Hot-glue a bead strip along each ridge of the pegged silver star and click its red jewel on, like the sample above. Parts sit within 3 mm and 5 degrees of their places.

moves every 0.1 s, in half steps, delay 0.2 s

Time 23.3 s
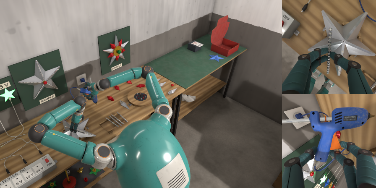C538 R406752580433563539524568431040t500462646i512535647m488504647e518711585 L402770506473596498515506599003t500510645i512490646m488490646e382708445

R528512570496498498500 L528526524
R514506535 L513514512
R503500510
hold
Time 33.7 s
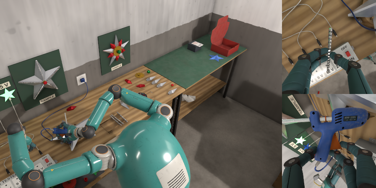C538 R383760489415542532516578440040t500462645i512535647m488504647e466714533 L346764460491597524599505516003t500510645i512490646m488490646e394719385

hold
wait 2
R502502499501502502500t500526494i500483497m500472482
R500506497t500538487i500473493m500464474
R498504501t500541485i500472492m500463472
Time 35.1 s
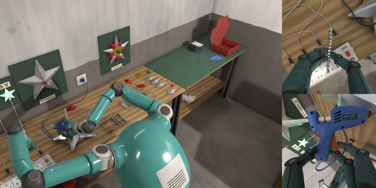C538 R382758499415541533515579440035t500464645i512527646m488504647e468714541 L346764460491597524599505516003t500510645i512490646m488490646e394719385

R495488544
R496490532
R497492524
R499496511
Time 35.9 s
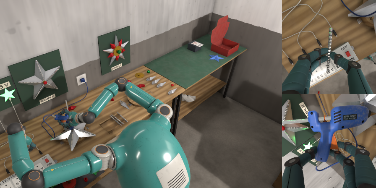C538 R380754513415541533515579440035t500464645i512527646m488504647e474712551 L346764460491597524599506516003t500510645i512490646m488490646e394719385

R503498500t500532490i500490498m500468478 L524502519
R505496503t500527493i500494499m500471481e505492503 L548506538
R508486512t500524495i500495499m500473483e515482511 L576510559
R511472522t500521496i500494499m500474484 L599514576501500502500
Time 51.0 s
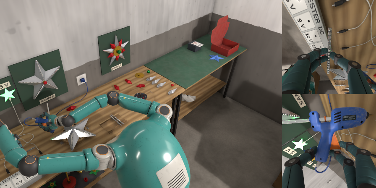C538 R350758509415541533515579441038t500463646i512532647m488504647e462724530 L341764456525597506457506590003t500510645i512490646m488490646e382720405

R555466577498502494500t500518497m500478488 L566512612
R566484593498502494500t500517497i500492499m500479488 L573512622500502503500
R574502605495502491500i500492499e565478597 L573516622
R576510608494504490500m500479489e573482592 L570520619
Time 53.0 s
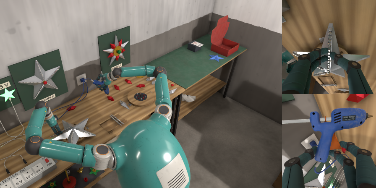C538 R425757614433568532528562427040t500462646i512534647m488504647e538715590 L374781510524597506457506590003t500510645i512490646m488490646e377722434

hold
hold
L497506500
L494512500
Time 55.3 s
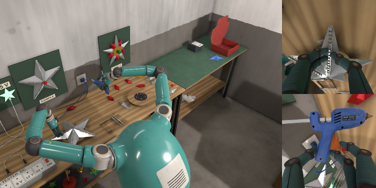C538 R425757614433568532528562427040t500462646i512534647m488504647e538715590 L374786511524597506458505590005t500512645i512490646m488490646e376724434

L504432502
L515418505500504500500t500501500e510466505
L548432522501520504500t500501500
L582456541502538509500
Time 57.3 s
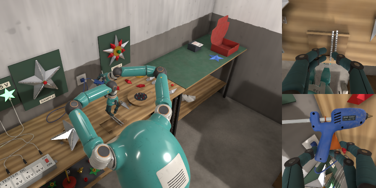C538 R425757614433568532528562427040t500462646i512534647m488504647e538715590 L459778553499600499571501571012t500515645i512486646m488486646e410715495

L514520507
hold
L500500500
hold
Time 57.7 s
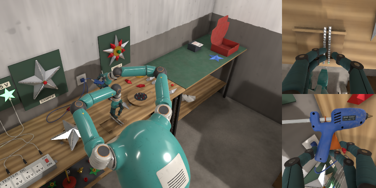C538 R425757614433568532528562427040t500462646i512534647m488504647e538715590 L465785555500600500570501571012t500515645i512486646m488486646e415720500

hold
L501508504498498501500
L502516509495498504500
L502522512494498505500
L501522510497498505500
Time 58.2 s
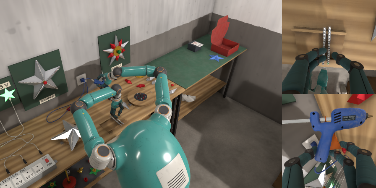C538 R425757614433568532528562427040t500462646i512534647m488504647e538715590 L465786556499600499570502572012t500515645i512486646m488486646e416720500

L502520506
L503518503498500501500
L500514500
L500508500
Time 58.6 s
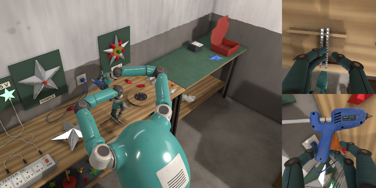C538 R425757614433568532528562427040t500462646i512534647m488504647e538715590 L465790557496600496569506572012t500515645i512486646m488486646e419723503

L501504502
L504504505
L505502506
L508502506
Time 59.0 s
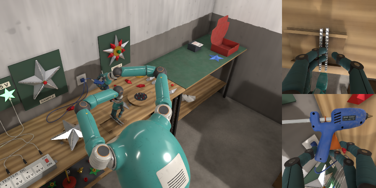C538 R425757614433568532528562427040t500462646i512534647m488504647e538715590 L465792558496600496569506572012t500515645i512486646m488486646e420724503

L509502508i500499500
L509502508
Lm500499500
L501504502
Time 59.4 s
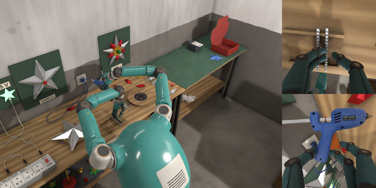C538 R425757614433568532528562427040t500462646i512534647m488504647e538715590 L467792559495600496569506572013t500515645i512485646m488486646e422724504

L497506497m500499501
L495508494i500500501
L495510494i500500501
L497510497m500500501
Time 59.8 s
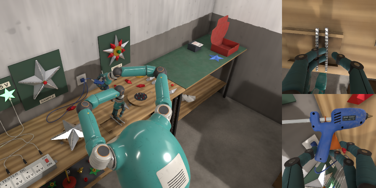C538 R425757614433568532528562427040t500462646i512534647m488504647e538715590 L467792559495600496569506572013t500515645i512485646m488485646e422724505

hold
Lm500501500
Lm500501499
hold
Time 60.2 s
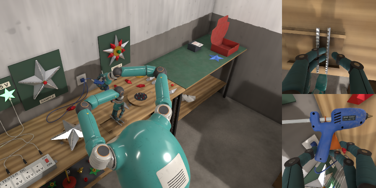C538 R425757614433568532528562427040t500462646i512534647m488504647e538715590 L466794559496600496569506572013t500515645i512485647m488485647e421725504

hold
L498498501
L500496503
L501496502
L504496502
L505496503
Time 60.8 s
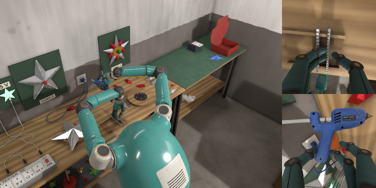C538 R425757614433568532528562427040t500462646i512534647m488504647e538715590 L466793559496600496569506572013t500515645i512485647m488486646e421725504

L504496505
L504496505
L504496505
hold
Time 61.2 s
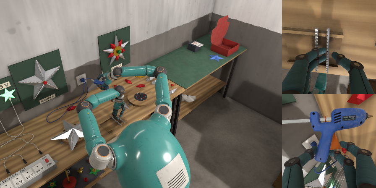C538 R425757614433568532528562427040t500462646i512534647m488504647e538715590 L467792560496600496569506572013t500515645i512485647m488486646e422725505

hold
L497502497
L495506494
L495510494
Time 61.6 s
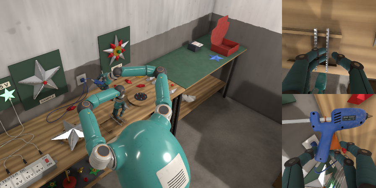C538 R425757614433568532528562427040t500462646i512534647m488504647e538715590 L467792560496600496569506572013t500515645i512485647m488486646e423725505

L497510497
L500506500
hold
hold
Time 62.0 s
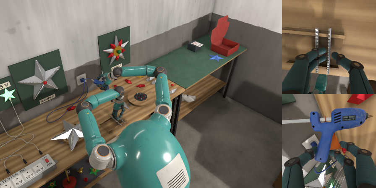C538 R425757614433568532528562427040t500462646i512534647m488504647e538715590 L467794559496600496569506572013t500515645i512485647m488486646e422725505

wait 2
L500490497
L500482497
L496482495
L494488492e492482491
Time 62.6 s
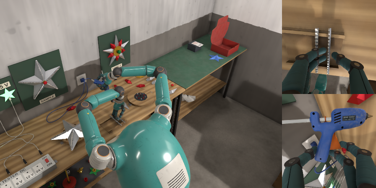C538 R425757614433568532528562427040t500462646i512534647m488504647e538715590 L467793559496600496569506572013t500515645i512485647m488486646e422725505

L492494491e491488492
L492500494
L496504495
L500504500
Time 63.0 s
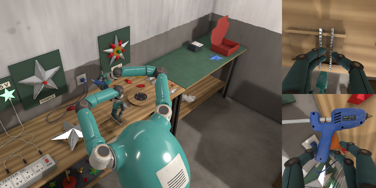C538 R425757614433568532528562427040t500462646i512534647m488504647e538715590 L466791558496600496569506572013t500515645i512485647m488486646e420722503

L503504503
L504502505
L505502506
L508502506
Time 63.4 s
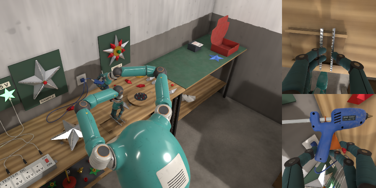C538 R425757614433568532528562427040t500462646i512534647m488504647e538715590 L465791558496600496569506572013t500515645i512485647m488486646e420723503

L509502508
L508502509
L506502508
L504506505
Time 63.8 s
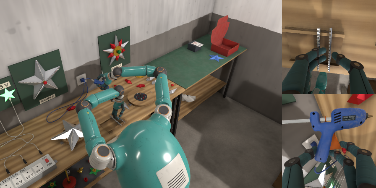C538 R425757614433568532528562427040t500462646i512534647m488504647e538715590 L467792559496600496569506572013t500515645i512485647m488486646e422723504

L503510503
L501510502
L500506500
hold
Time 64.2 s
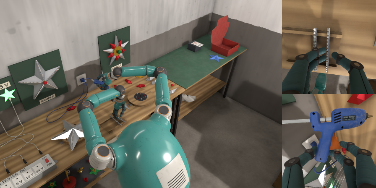C538 R425757614433568532528562427040t500462646i512534647m488503647e538715590 L468793560496600496569506572013t500515645i512485647m488486646e423724505

hold
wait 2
L499494498
L496486495
L494482492
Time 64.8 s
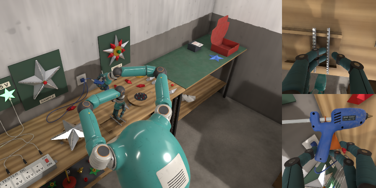C538 R425757614433568532528562427040t500462646i512534647m488504647e538715590 L468794560496600496569506572013t500515645i512485647m488486646e423725505

L491486489
L491494489
L492500491
L496506495
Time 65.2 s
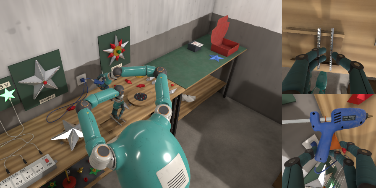C538 R425757614433568532528562427040t500462646i512534647m488504647e538715590 L466791559496600496569506572013t500515645i512485647m488486646e421723504

L499508498
L500506500
hold
L500504500500500500500t500501501
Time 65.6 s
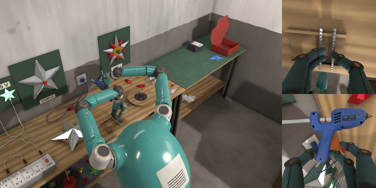C538 R425757614433568532528562427040t500462646i512534647m488504647e538715590 L465791558496600496569506572012t500515645i512485647m488486646e420723503

Lt500502501
hold
L501504502
L504504505t500503501
L505504506
L506504508
L508502506t500502501
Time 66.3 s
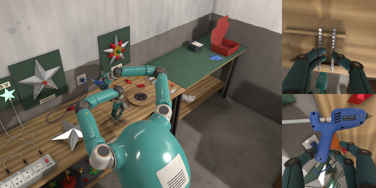C538 R425757614433568532528562427040t500462646i512534647m488503647e538715590 L466791558496600496569505572013t500515645i512485647m488486646e420723504

L508502506
L506500508t500499500
L506500508
L507502505
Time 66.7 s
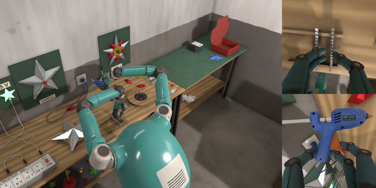C538 R425757614433568532528562427040t500462646i512534647m488503647e538715590 L467792560496600496569506572015t500518646i512485647m488486646e423724505

L503506503
L501510502
L500510500
L500506500
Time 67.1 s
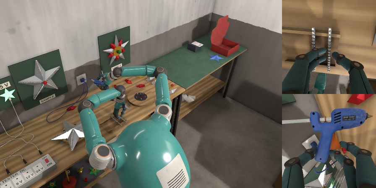C538 R425757614433568532528562427040t500462646i512534647m488503647e538715590 L468793561496600496569506572014t500516646i512485647m488486646e424725506

hold
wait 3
Lt500494499i500506499m500504500
L500498500
Lt500494500i500506500m500505500
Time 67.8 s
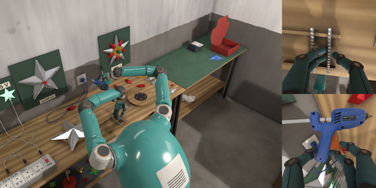C538 R425757614433568532528562427040t500462646i512534647m488503647e538715590 L468794561496600496569506572014t500516646i512485647m488486646e424725506

L500498500t500496500i500505500m500505500
L500490500t500498499i500501499m500502499
L500476500t500493496i500505497m500505497
L500450500t500488494i500509496m500508496
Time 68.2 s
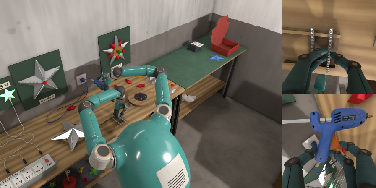C538 R425757614433568532528562427040t500462646i512534647m488504647e538715590 L468794561496600496569506572005t500512646i512490647m488489647e424725506

L496424495t500487494i500510496m500509496
L473414478499500498500t500487494i500510496m500510496
L451418461497500497500
L428430443496500495500
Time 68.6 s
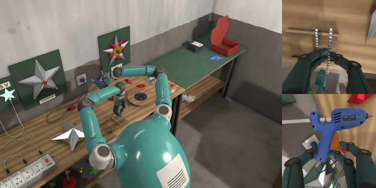C538 R425757614433568532528562427040t500462646i512534647m488503647e538715590 L468783561496600496569506572003t500510645i512490646m488490646e424720504

R496500495 L413442429495502497500e418468431
R485494476501500502500 L404456421493502495500e414476421
R468488451505500503500 L399470418493500495500e416486414
R450484419507500505500 L396486415493500495500
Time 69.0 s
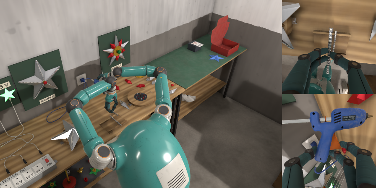C538 R425757614433568532528562427040t500462646i512534647m488503647e538715590 L453768549498600494569505572003t500510645i512490646m488490646e409711493

R436482397508500506500e436480486 L394494412493502495500
R429478389508500509500e422478480 L392500413493502495500
R428476388508500509500e414480473 L392502413495500494500
R429478389508500506500e411482466 L391502412493500495500
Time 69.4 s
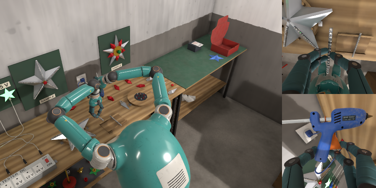C538 R415754598431563535526566430040t500462646i512534647m488503647e529712588 L431763530502599490570506571003t500510645i512490646m488490646e391711472

R429478389508500506500e406484457 L392502413495500497500
R429476389508500509500e408486450 L395502414495502497500
R429476389508498509500e407486440 L394502412495502497500
R429478389509500508500e408490432 L392502413495500497500
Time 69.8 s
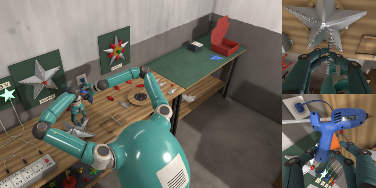C538 R399748573427557539521572434040t500462646i512534647m488503647e509708581 L407764511506599487570505571003t500510645i512490646m488490646e381714448

R431484391509500508500e411492423 L392502413493500495500
R438500403506500508500 L391502412493502495500
R449520422504500505500 L394502412495502497500
R460536437 L395500414495500497500
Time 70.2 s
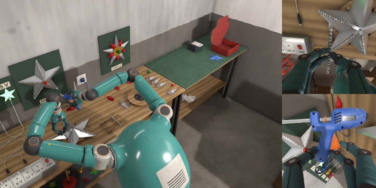C538 R383744549424549542517577439040t500462646i512534647m488503647e489706566 L383764492510598483571505570003t500510645i512490646m488490646e378717427

R467542449 L397500417495500497500
R476538463 L416502432496502498500
R484526475 L441502453496502498500e505498485
R492512488 L469500476
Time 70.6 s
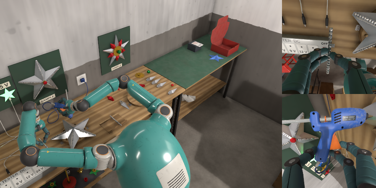C538 R373750534423547543515579440040t500462646i512534647m488503647e476711554 L360764472513597479572505570003t500510645i512490646m488490646e379720416

R499504496
hold
hold
hold
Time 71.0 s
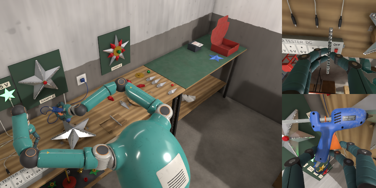C538 R371754530423547543515579440040t500462646i512534647m488503647e473713551 L351764466514596477572506569003t500510645i512490646m488490646e380720414

hold
hold
L501500502
hold
hold
